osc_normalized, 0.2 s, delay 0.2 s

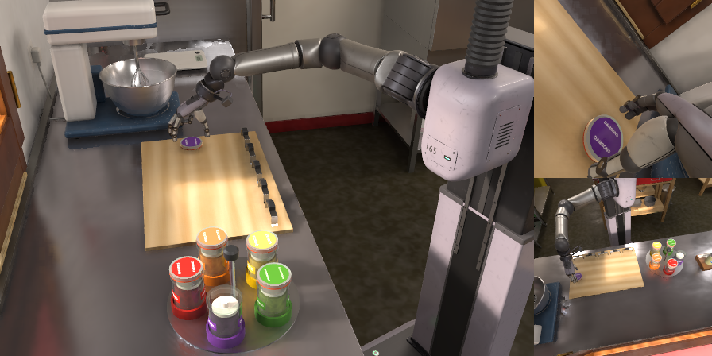R 436 -572 916, 0 0 -100, 94 -35 0, 73, tips 12 -4 105, 20 82 105, 5 82 105, -8 34 55. Base. Camera 964 690 1658, -44 -72 -55, -85 52 0

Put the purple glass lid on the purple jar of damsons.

[0.000, 0.000, -0.003, 0.000, 0.000, 0.000, -0.82, 0.000, 0.000, 0.000, 0.000, 0.000, 0.000, 0.000, 0.000, 0.000, 0.000, 0.000, 0.000, 0.000, 0.000, 0.000]
